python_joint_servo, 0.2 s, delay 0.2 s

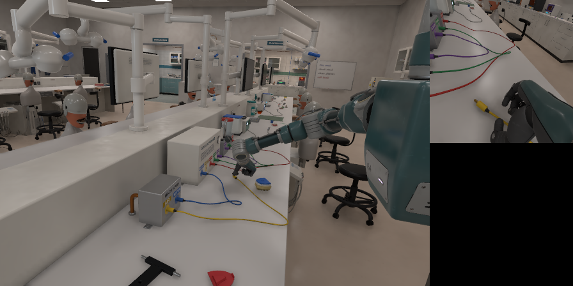R joints 44 68 -70 68 38 -74 150, 468 -646 899, 34 -24 -91, -58 -81 0, 14, tips 17 27 106, 17 68 108, 6 43 74, -10 40 66, -21 39 59. Torso joints 817. Base. Camera 271 524 1385, 26 -93 -27, -96 -29 6
arm.servo_j([0.777, 1.190, -1.216, 1.186, 0.658, -1.293, 2.621])
arm.gripper.move(0.014)
arm.move_thumb(0.017, 0.027, 0.106)
arm.move_index(0.017, 0.068, 0.108)
arm.move_middle(0.006, 0.043, 0.074)
arm.move_ring(-0.010, 0.040, 0.066)
arm.move_little(-0.021, 0.039, 0.059)
torso.move(0.817)
base.move(0.000, 0.000, 0.000)

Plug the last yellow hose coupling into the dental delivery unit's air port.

arm.servo_j([0.840, 1.011, -1.202, 0.813, 0.714, -1.237, 2.389])
arm.move_thumb(0.017, 0.026, 0.106)
arm.move_middle(0.006, 0.044, 0.074)
arm.move_ring(-0.010, 0.040, 0.065)
arm.move_little(-0.021, 0.039, 0.060)
